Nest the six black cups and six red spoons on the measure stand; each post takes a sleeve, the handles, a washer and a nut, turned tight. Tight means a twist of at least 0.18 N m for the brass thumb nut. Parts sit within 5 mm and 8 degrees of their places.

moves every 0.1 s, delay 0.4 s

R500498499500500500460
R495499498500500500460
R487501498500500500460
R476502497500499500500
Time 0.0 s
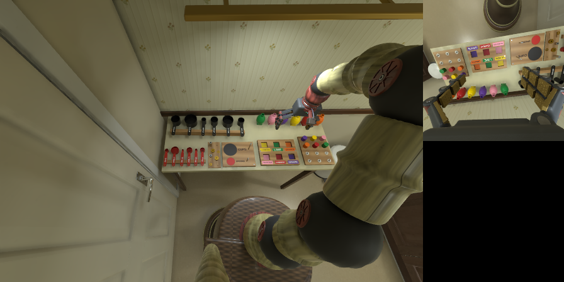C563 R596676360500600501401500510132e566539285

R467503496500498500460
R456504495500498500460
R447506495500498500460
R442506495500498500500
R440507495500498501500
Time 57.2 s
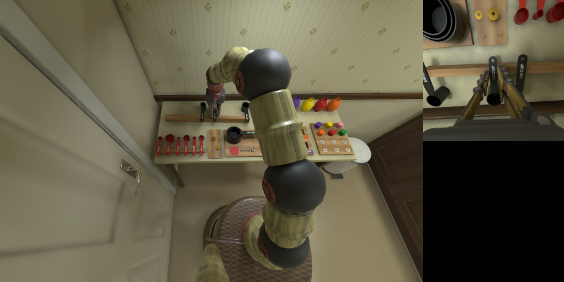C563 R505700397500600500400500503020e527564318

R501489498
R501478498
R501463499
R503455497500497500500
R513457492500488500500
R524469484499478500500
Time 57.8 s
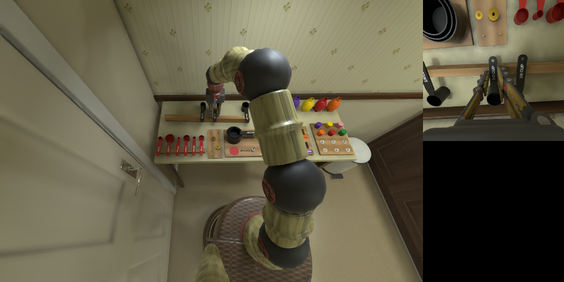C563 R505699397500600500400500503020e527564317

R532484479499472500500
R534493478499469500500
R534498477499467500500
R534498478500467500500
R534498477500467500500
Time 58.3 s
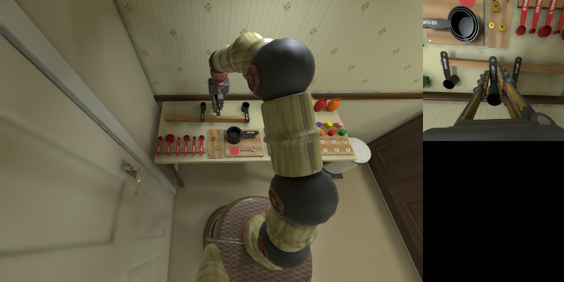C563 R510680394500600501401500486020e532553308

R534498476500467500500
R534498477500468500500
R534498477500468499500
R534499477500468499500
R532498478500469500500
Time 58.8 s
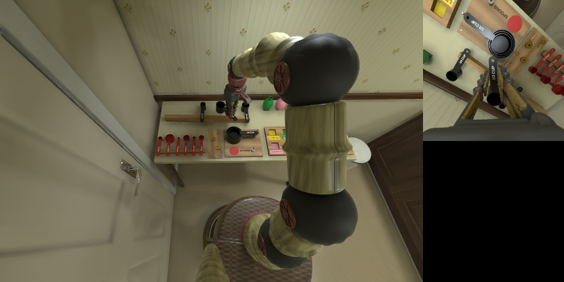C563 R527679382499600500426500433020e540546299

R528498481499473500500
R523499484499478499500
R516502489500484499500
R509504493500490500500
R505502497
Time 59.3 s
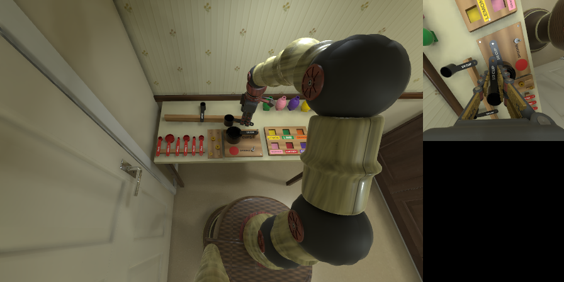C563 R543679372500600501470501405020e547542291

hold
R501498499
hold
hold
hold
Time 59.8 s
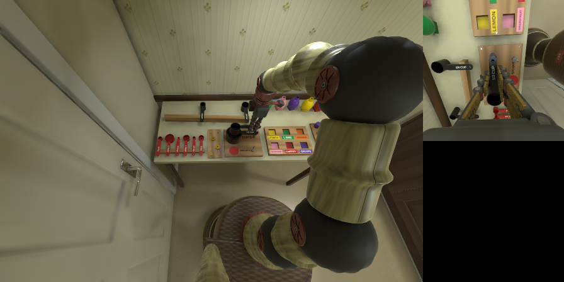C563 R551681366500600500500500400020e549541289

R501504499
R501510499
R501513499
R501513499
R501515499
R501518498
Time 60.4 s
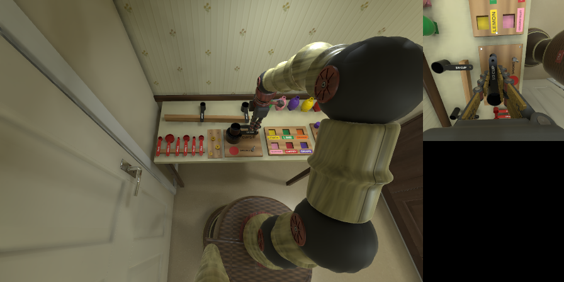C563 R551681366500600500500500400020e550541289

R500516499
R500511499
R501504499
R501500499500500500512
hold
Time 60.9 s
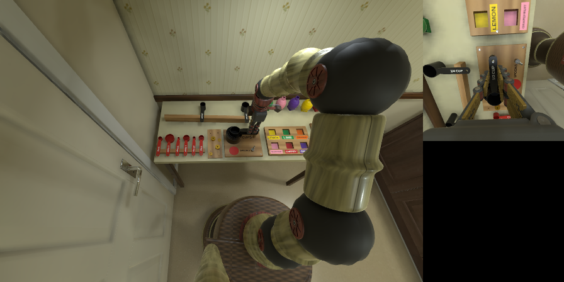C563 R551690366500600500500500400020e550545295

hold
hold
R501499498
hold
hold
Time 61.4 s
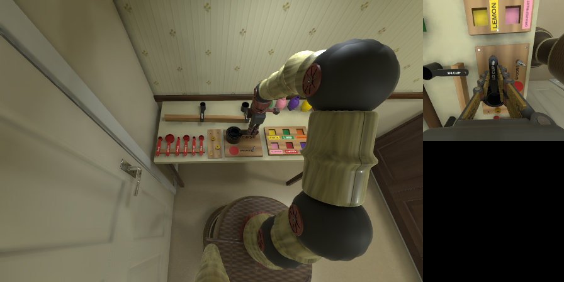C563 R551693366500600500500500400020e550546297

hold
R501488499
R501478501500502500500
R501472507501512500500
R500475514500523500500
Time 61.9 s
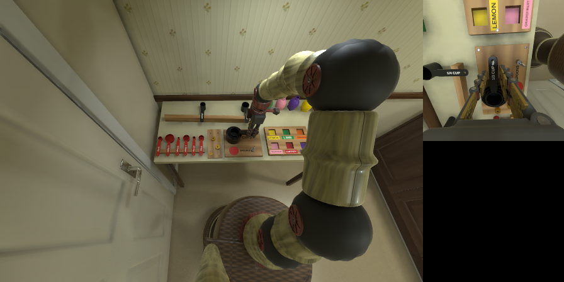C563 R551694366500600500500500400032e550546296

R500484520500530500500
R500494522500533500500
R500498522500535500500
R499499520500535500500
R500499520501535500500
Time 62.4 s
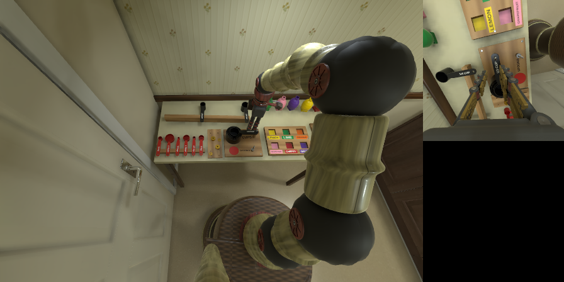C563 R551684370500600500483500401032e550543293

R500498521501535500500
R500498521500535500500
R500499521500535500500
R500503521501535499500
R500508520501533499500
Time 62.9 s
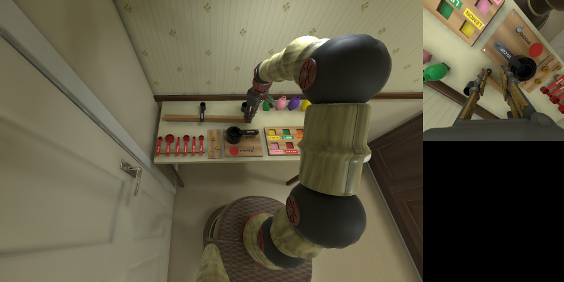C563 R551683381500600500428500430032e549547300

R499516516501527500500
R500522510501519500500
R501520504501510500500
R501513500
R501505499
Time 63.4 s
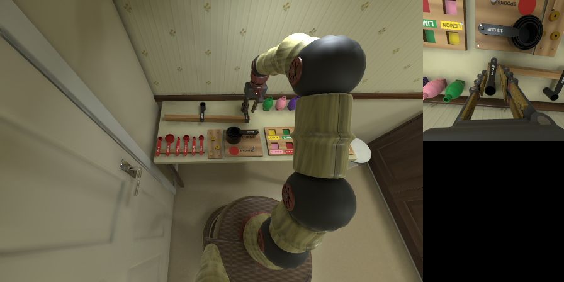C563 R550685393500600500401500486032e549553309

hold
hold
R501506499
R501513499500499500500
R502515498
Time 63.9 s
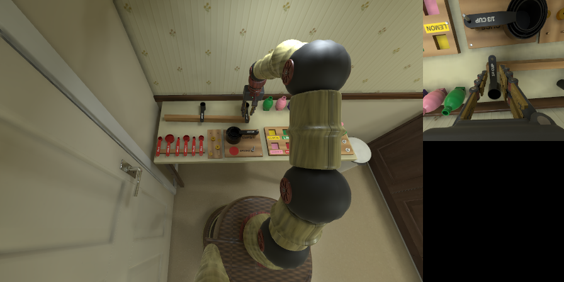C563 R550694396500600500400500504032e549558314

R502510499500499500500
hold
hold
R501499498500500500481
hold
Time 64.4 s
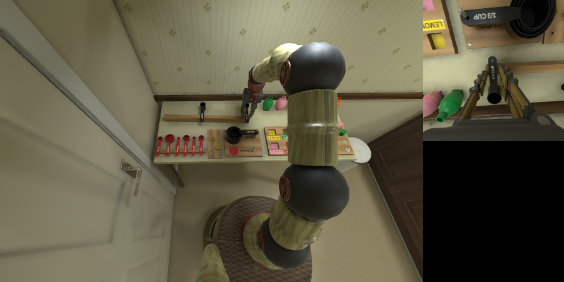C563 R550698396500600500400500503032e549560316

hold
hold
hold
hold
hold
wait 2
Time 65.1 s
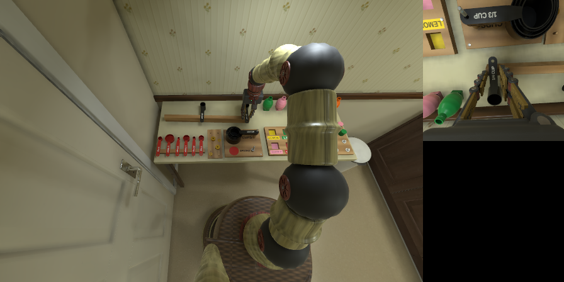C563 R550700396500600500400500503030e549561317

hold
R501499499500500500490
hold
hold
hold
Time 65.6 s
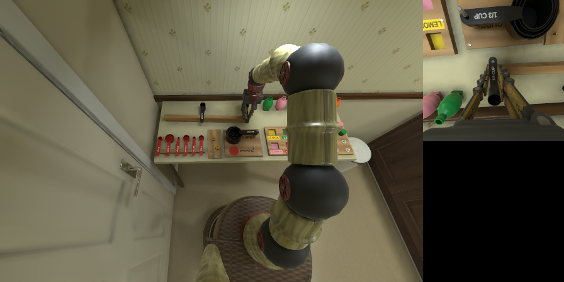C563 R551700395500600500400500503020e549561317

hold
hold
R501488499
R501476499
R500460499500499500500
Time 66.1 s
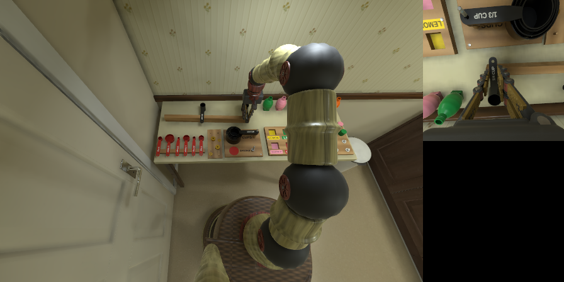C563 R551700396500600500400500503020e549561317

R500452497500496501500
R501457490500486501500
R502469483500476500500
R502485478500469500500
R502493477499466500500
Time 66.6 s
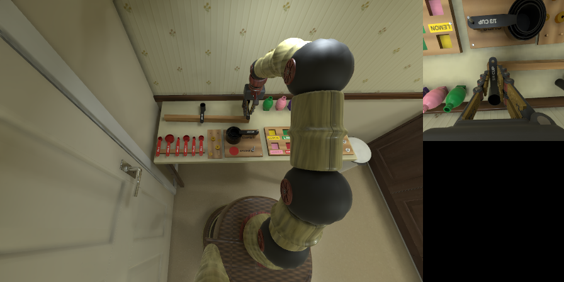C563 R550689395500600500400500502020e549557312

R502499476499465500500
R502498477500465500500
R502498476500465501500
R501498476500465501500
R501498476500465500500
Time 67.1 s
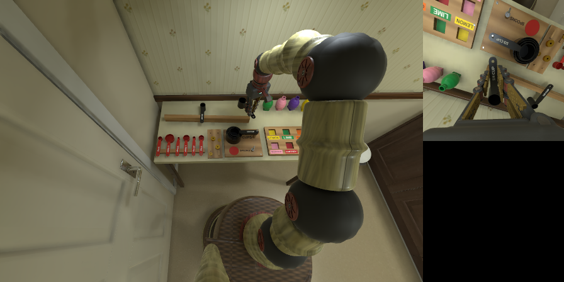C563 R551678387500600500408500460020e549548302

R502498477500465500500
R502499477499466500500
R502500479499468500500
R501502484500476500500
R501503489500484500500
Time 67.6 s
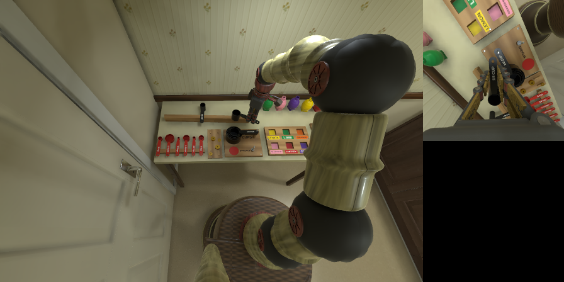C563 R551678374500600501457501410020e549543293

hold
R501499498
R501498499500500501500
hold
hold
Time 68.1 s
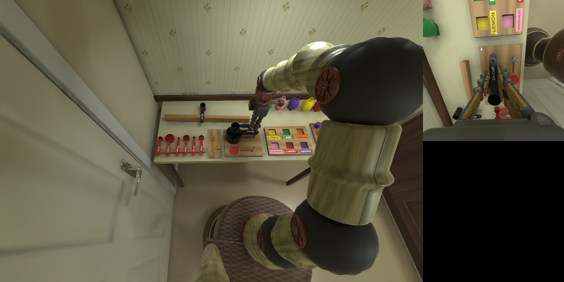C563 R551680366500600500500500400020e549541288

hold
R501503499
R501507499
R501510499
R501510499
R501511498
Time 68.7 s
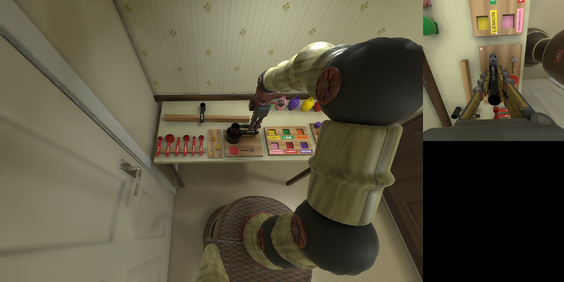C563 R551680366500600500500500400020e550541288

R501510499
R501512499
R501513499
R501512498
R501508498
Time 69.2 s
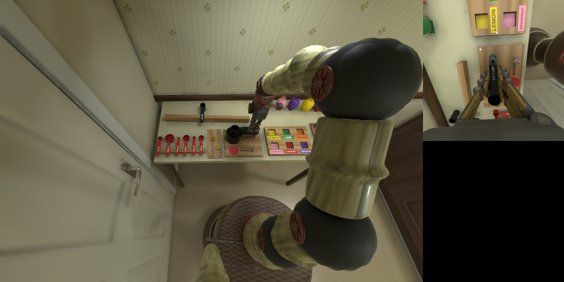C563 R552685366500600500500500400020e550543291

R501504498
R501500499500500500512
hold
hold
hold
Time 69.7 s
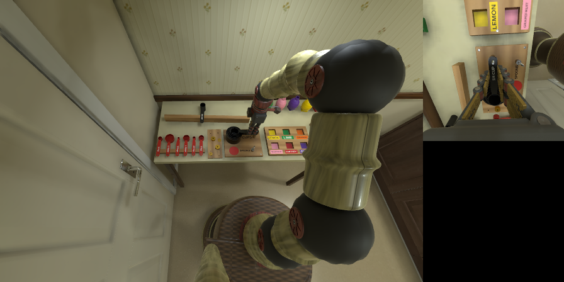C563 R552692366500600500500500400020e550546295

hold
hold
hold
hold
R500489499
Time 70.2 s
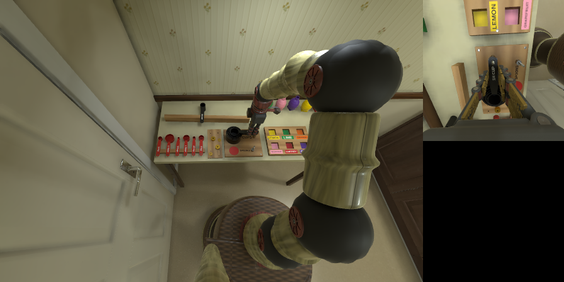C563 R552693366500600500500500400025e550546296

R498480500501501500500
R487475506501509500500
R475478510500518500500
R463485518500526500500
R457494521499530500500
R454499521499532500500
